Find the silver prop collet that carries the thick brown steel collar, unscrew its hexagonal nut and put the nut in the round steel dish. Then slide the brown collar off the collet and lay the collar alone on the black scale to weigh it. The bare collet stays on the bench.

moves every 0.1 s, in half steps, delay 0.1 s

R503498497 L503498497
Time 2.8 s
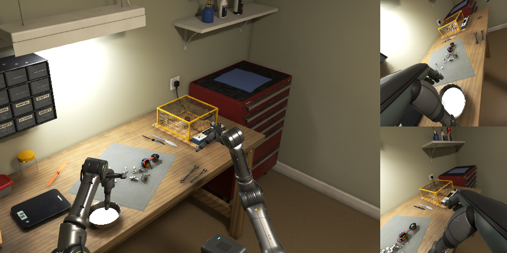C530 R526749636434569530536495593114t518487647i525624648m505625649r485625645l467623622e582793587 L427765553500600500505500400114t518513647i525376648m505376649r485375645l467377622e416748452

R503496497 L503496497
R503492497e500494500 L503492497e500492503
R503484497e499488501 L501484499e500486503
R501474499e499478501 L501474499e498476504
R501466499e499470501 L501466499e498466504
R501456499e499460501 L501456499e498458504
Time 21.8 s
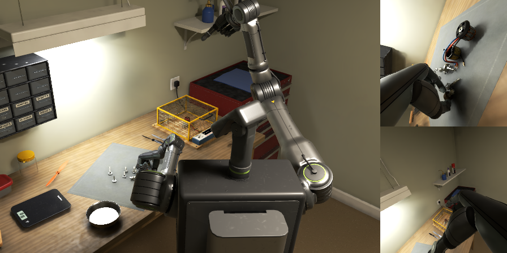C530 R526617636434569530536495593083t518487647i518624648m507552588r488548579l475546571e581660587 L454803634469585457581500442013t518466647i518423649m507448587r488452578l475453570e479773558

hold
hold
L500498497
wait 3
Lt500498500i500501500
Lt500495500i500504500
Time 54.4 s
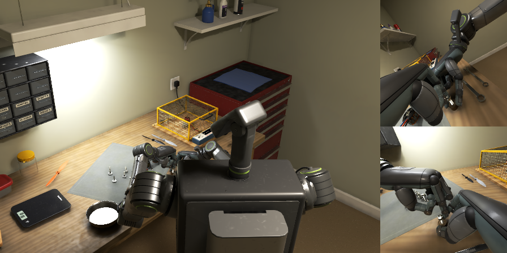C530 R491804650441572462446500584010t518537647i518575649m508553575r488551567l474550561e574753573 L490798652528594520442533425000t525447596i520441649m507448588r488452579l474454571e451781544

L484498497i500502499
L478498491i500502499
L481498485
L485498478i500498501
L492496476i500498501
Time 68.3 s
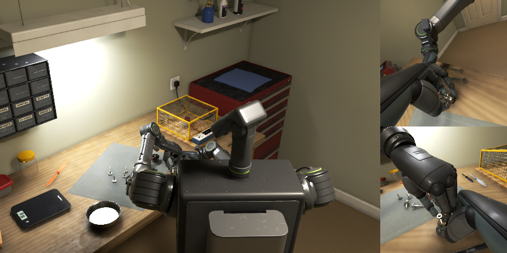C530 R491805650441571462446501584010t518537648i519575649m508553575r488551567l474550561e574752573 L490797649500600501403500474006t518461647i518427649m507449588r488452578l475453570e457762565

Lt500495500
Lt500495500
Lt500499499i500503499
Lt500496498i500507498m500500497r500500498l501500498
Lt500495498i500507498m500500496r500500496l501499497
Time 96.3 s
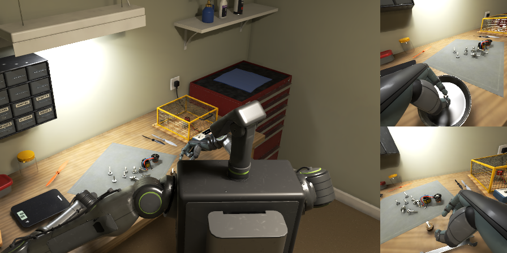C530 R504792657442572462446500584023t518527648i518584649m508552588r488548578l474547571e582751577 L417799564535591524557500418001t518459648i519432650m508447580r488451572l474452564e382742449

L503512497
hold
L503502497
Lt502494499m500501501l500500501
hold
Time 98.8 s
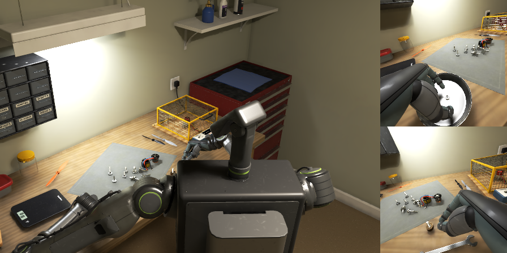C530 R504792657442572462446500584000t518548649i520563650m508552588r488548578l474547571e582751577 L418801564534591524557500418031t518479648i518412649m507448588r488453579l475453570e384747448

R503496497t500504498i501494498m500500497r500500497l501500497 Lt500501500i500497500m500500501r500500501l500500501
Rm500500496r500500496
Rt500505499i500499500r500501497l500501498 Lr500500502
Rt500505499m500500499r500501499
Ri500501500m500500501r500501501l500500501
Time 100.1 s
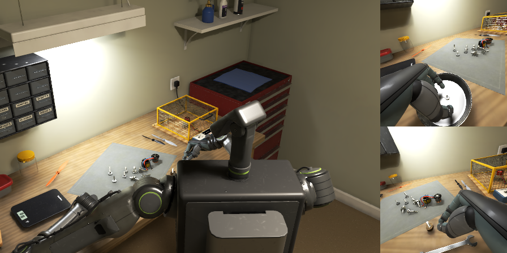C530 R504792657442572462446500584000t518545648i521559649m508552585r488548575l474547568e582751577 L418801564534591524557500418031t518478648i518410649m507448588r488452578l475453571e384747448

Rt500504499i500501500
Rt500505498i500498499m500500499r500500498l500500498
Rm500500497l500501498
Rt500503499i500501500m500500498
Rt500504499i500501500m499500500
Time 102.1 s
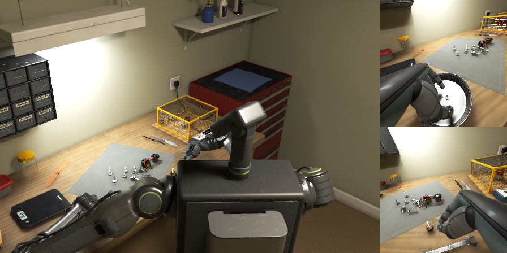C530 R504792657442572462446500584000t517545648i521559649m508552582r488549573l474548566e582751577 L418801564535591524557500418032t518479648i518410649m507448588r488452578l475453571e384747448

Ri500502500 L528424531503500497500
Ri500502500m500500499 L548404557504500496500
Ri500502500 L565408578505500494500
L580426594507500490500
L589442605507500490500
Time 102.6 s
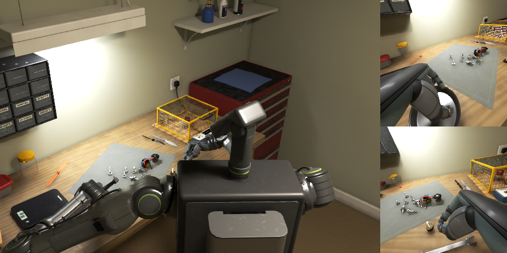C530 R504792657442572462446500584000t517545647i521559649m508552581r488549573l474547566e582750577 L424788573537589526557500418031t518479648i518410649m507448588r488452578l475453571e381745457

L592458610507500490500
L596468614508500491500
Rt500504499i500503500 L598478616507500493500
Ri500503500l501500499 L601484615507500493500
Ri500503500 L601490615505500491500
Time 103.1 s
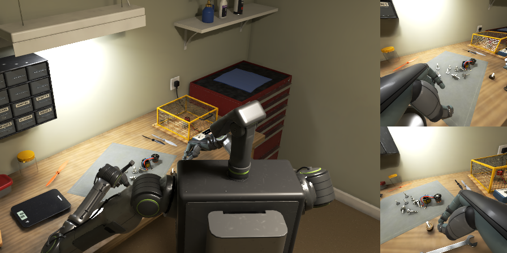C530 R504792657442572462446500584000t517545647i521559649m508552581r488549573l474547566e582751577 L440782592542586530558500418031t518478648i518410649m507448588r488452578l475453571e397772483

Ri500503500 L601496615505500491500
Ri500503500 L599502617507500493500
Ri500503500 L599508617507500493500
Ri500503500 L598516616507500493500
Ri500503500 L598522616508498491500
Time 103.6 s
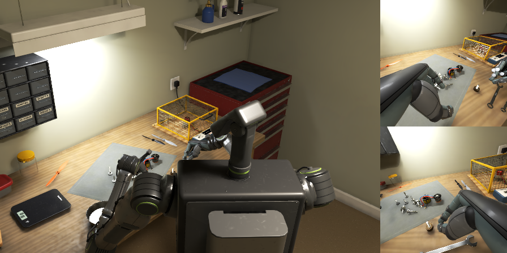C530 R504792657442572462446500584000t517545647i522559649m508552581r488549572l475548565e582751577 L460782617547582533557499418031t518478648i518410649m507448588r488452578l475453571e426789509

Ri500503500 L596530614508498491500
Ri500503500 L593540609509498490500
L584560601509498490500
L574574586509498490500
Rt500503499 L550562558
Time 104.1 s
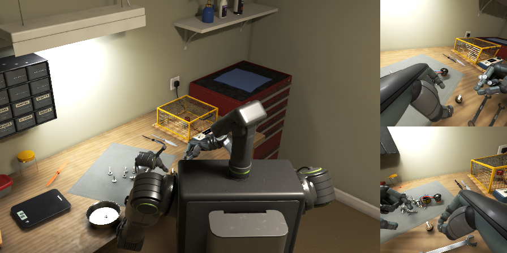C530 R504792657442572462446500584000t517545647i522559649m508552581r488549572l475548565e582751577 L478789638553577536557499418031t518478648i518410649m507448588r488452578l475453571e452794524

L527540530
hold
L501506501503498500500
L501500499
hold
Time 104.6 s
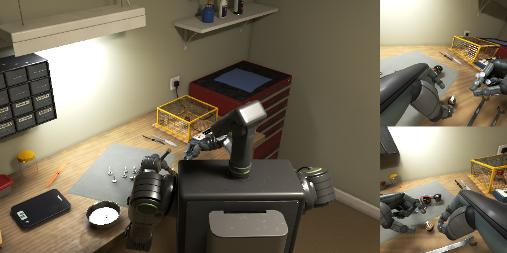C530 R504792657442572462446500584000t517545647i522559649m508552581r488549572l475548565e582751577 L483795644554575538558500418031t518478648i518410649m507448588r488452578l475453571e461795525

R500496494 L503500500t500497499i499501500
R484494485 L512512505t500494499i499504500
R466494475 L523524513t500495500
R450494466 L528534517t500496500i500504500
R443498462 L528536517t500497500i500504500
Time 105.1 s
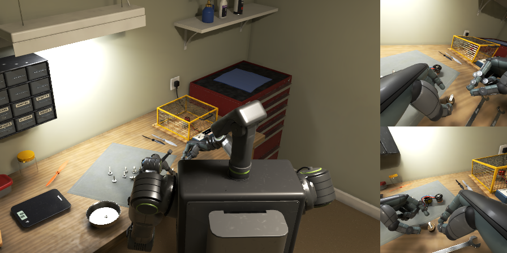C530 R501792655441572462446500584000t517545647i522559649m508552581r488549572l475548565e581752576 L485798645554575538558500418024t518473648i517413649m507449588r488452578l475453571e462796525

R444510463 L523532513i500504500
R450520466 L520528510i500501500
R466518475 L513522506t500494499i501505499m500500497r500499497l500500498
L510516504t500499500i500502500m500499500r500499500l500501500
Lt500499500i500502500
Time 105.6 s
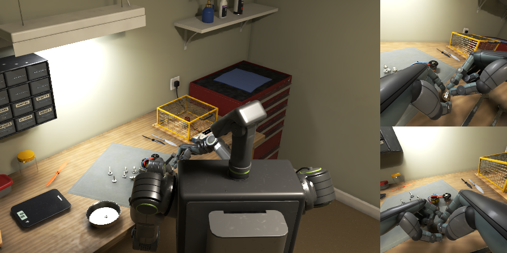C530 R492795650442572462446500584000t517545647i522559649m508552581r488549572l475548565e575755572 L489804648555574539558500418017t518468647i518419648m508449586r488452577l474453570e467796525

Lt500502501i500498501m500500502r500500502l501500501
Lt500500501i500501500
Lt500501500i500501500
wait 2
Lt500498500
Lt500496500i499504500
Lt500496500
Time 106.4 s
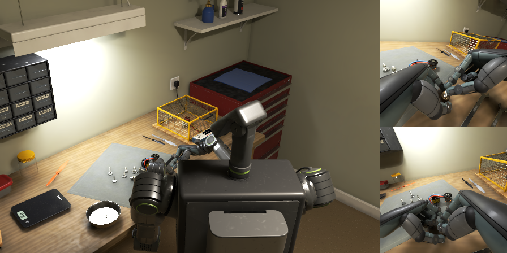C530 R491795649442572462446500584000t517545647i522559649m508552581r488549572l475548565e574755572 L489805648554575539558500418018t518469648i518418649m508448588r488452579l475454571e468796525

Lt500496500i500505500
Lt500496500i501505500
Rt500504499 Li501505500
Lt500499500i500502500
Lt500496498i500505498m500500499r500500499l500500499
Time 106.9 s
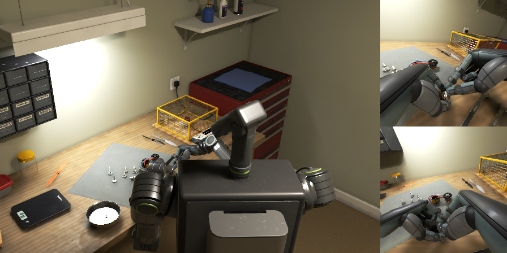C530 R491795649442572462446500584000t517545647i522559649m508552581r488549572l475548565e574755572 L489805648554575539558500418011t518465648i518424650m508448588r488452579l475454571e468796525

Lt501491497i501509497m500500496r500500496l500500497
Lt501490497i501510497
R501498496 Lt501490498m500500496r500500496l501499497
R501502496 Lm500500496r500500497l501499497
R501504496 Lm500500496r500500497l501499497
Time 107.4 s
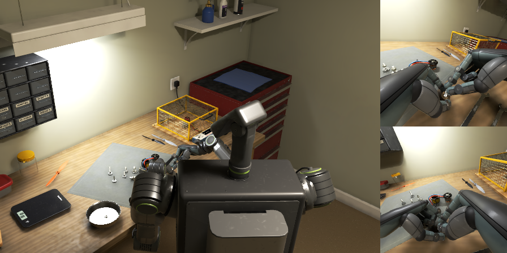C530 R491795650442572462446500584000t517545647i522559649m508552581r488549572l475548565e574755572 L489805648554575539558500418009t518464647i518425649m508448584r489452575l475453568e468796525

R503506497 Lm500500496r500500497l500500497
R504504496 Lm500500496r499499497l500500497
R504502496 L503494500m500500496r499499497
L503492500m500500497r500499497l500499498
L503488500m500499498l500499498
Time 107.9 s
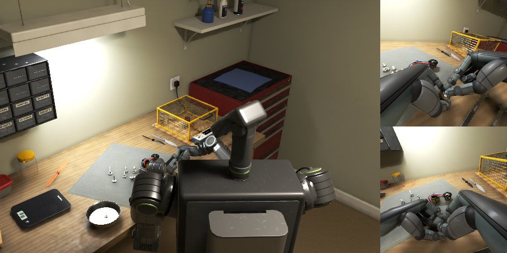C530 R491796650441572462446500584000t517545647i522559649m508552581r488549572l475548565e574755572 L489805648554575539558500418010t518464648i518425649m508448577r488451570l475452563e468796525

L501488499m500499498r500499498
hold
Lm500499499r499498499l500499499
L503496497
L503496497
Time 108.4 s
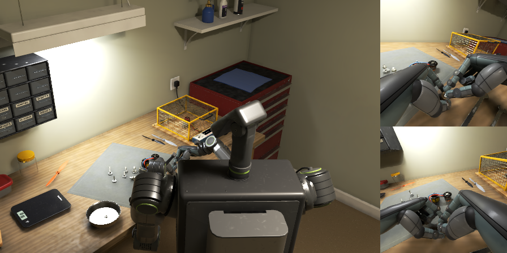C530 R491796650441572462446500584000t517545647i522559649m508552581r488549572l475548565e574755572 L489804649554575539558500418010t518464648i518425649m508447574r488450567l474451561e468796525

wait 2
R503486497
R507474498
R525458512t500503498
R547448526
R564440537t500503499i500503500
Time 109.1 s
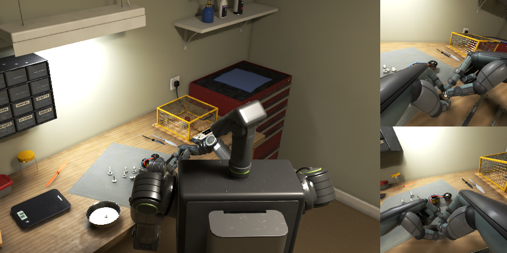C530 R492794650442572462446500584000t517545647i522559649m508552581r488549572l475548565e575755572 L489803648554575539558500418010t518464648i518425649m508446574r488449567l474450560e468796525

R573436542
R576432542
R574430543
R573428542
R573428542
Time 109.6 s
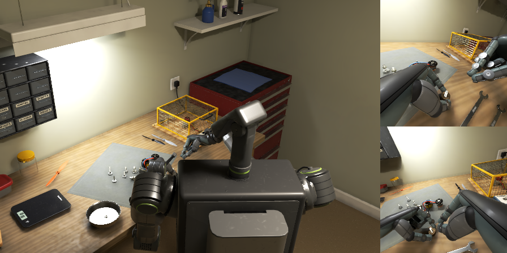C530 R504783658441572463446500584000t517544647i522558649m508552581r488549572l475548565e582750578 L489803648554575539558500418010t518464648i518425649m508446574r488449567l474450560e468796525

R571426540
R568430538
R551446527
hold
hold
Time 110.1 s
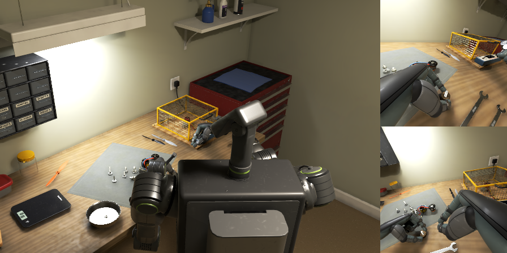C530 R517770666441572463446500584000t517544647i522558649m508552581r488549572l475548565e590740585 L489803648554575539558500418010t518464648i518425649m508446574r488449567l474450560e468796525

R506494497t500504499
hold
hold
L501486499
L501474499
L501460499
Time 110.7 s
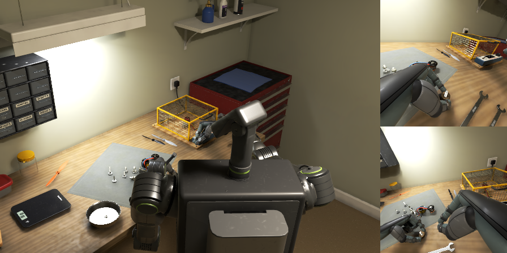C530 R519768667441572462446500584000t517545647i522559649m508552581r488549572l475548565e591738586 L489803648554575539558500418010t518464648i518425649m508446574r488449567l474450560e468796525

L501454499
L501450499
L498446496
L477434484500494500500
L449424470500488500500
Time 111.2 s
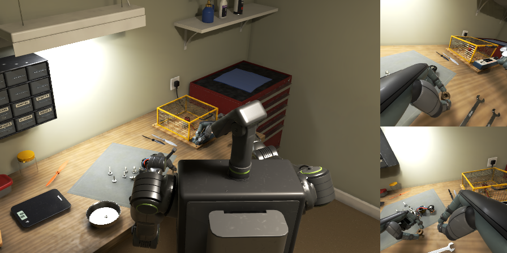C530 R519768667441572462446500584000t517545647i522559649m508552581r488549572l475548565e591738586 L489796648554575539558500419010t518464648i518425649m508446574r488449567l474450560e467794528

L420426454500476500500
L398436443500468500500
L386452435500462500500
L379462431500460500500
L376470431500462500500
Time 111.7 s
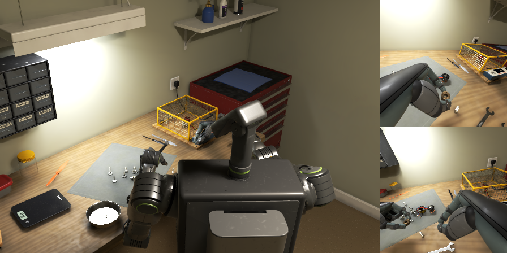C530 R519768667441572462446500584000t517545647i522559649m508552581r488549572l475548565e591738586 L475783641548574546569500428010t518464648i518425649m508446574r488449567l474450560e456794527

L373476428500464500500
Rt500503499 L372480430499466501500
L372482430499468501500
L372484430499468501500
L372488430500470500500
